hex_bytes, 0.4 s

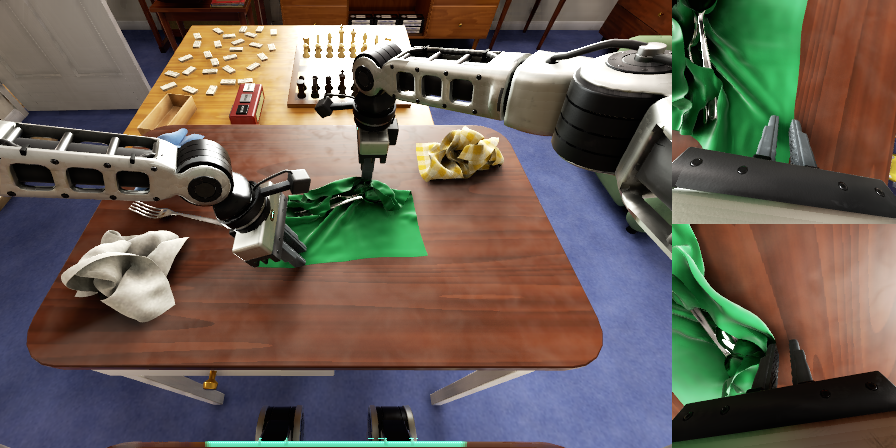R 62 439 450, 0 100 4, -1 -4 100, 16. L -64 444 257, 43 90 0, 0 0 -100, 16. Base. Head 0 54. Camera 1260, 0 81 58, 100 0 0

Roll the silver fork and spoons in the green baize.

80280F7A481A800800E188257F87A08087EE805E20800800800800800
